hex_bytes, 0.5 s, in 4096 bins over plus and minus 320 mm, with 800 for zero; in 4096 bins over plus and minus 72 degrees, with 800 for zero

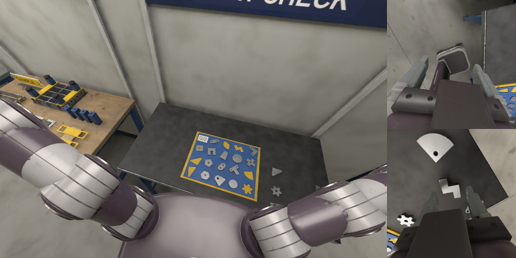R 628 827 157, 1 100 0, 65 0 -76, 60. L -427 683 211, 0 100 0, 65 0 76, 94. Base. Camera 879, 0 80 60, 100 0 0

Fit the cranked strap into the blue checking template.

7EE7EF8AF8007FF7F25BF800800800800800800000800800800
